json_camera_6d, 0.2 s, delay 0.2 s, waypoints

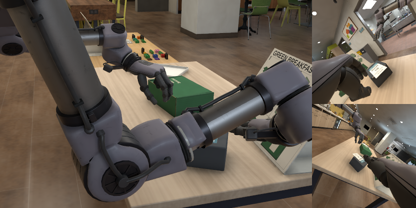R 206 123 785, -7 83 55, -8 -55 83, 29, tips 56 104 74, 30 143 97, 5 154 102, -20 144 98, -44 120 88. L 12 -16 1156, 37 92 13, -80 24 55, 28, tips 15 -25 124, 22 -68 125, 5 -68 125, -11 -40 66, -27 -38 59. Base. Camera 1345, 1 -94 -35
{"right": {"position": [0.206, 0.123, 0.785], "rotation": [-0.995, -0.014, -0.102, -0.077, -0.553, 0.829], "gripper": 0.029, "thumb": [0.056, 0.104, 0.074], "index": [0.030, 0.143, 0.097], "middle": [0.005, 0.154, 0.102], "ring": [-0.020, 0.144, 0.098], "little": [-0.044, 0.120, 0.088]}, "left": {"position": [0.012, -0.016, 1.156], "rotation": [-0.479, 0.305, -0.823, -0.798, 0.239, 0.553], "gripper": 0.028, "thumb": [0.015, -0.025, 0.124], "index": [0.022, -0.068, 0.125], "middle": [0.005, -0.068, 0.125], "ring": [-0.011, -0.040, 0.066], "little": [-0.027, -0.038, 0.059]}, "base": [0.000, 0.000, 0.000]}

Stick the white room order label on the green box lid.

{"right": {"position": [0.206, 0.123, 0.784], "rotation": [-0.995, -0.016, -0.102, -0.077, -0.550, 0.832], "gripper": 0.030, "thumb": [0.056, 0.104, 0.074], "index": [0.030, 0.143, 0.097], "middle": [0.005, 0.152, 0.103], "ring": [-0.020, 0.145, 0.097], "little": [-0.044, 0.122, 0.085]}, "left": {"position": [0.024, 0.024, 1.134], "rotation": [-0.369, 0.337, -0.866, -0.727, 0.477, 0.495], "gripper": 0.029, "thumb": [0.015, -0.025, 0.124], "index": [0.022, -0.068, 0.126], "middle": [0.005, -0.068, 0.125], "ring": [-0.011, -0.040, 0.067], "little": [-0.027, -0.037, 0.060]}, "base": [0.000, 0.000, -0.001]}
